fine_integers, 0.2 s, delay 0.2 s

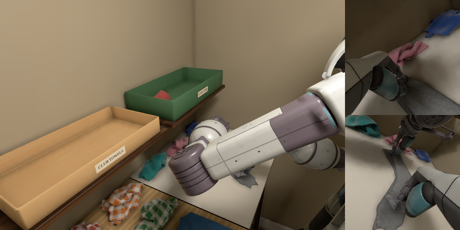R 360 -53 823, 3 -1 -100, 92 -38 3, 0, tips 22 49 152, 30 69 154, 6 70 153. L 618 -41 821, 5 1 -100, -100 0 -5, 0, tips 22 -52 151, 30 -70 154, 6 -67 153. Base. Camera 81 824 1518, 57 -71 -41, -79 -61 -5
36043,-5265,82269,25937,17324,279,9,2181,4897,15168,2959,6873,15370,599,7019,15309,61758,-4072,82145,-21893,21981,-487,0,2200,-5207,15136,3040,-7011,15415,614,-6712,15288,0,0,0

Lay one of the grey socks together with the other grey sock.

35243,-4451,81360,25945,17347,260,0,2235,5808,14866,2986,6211,15150,606,6851,15240,61163,-3337,81149,-21984,22079,-418,52,2320,-5910,14805,2981,-6140,15104,622,-6630,15207,0,-1,0
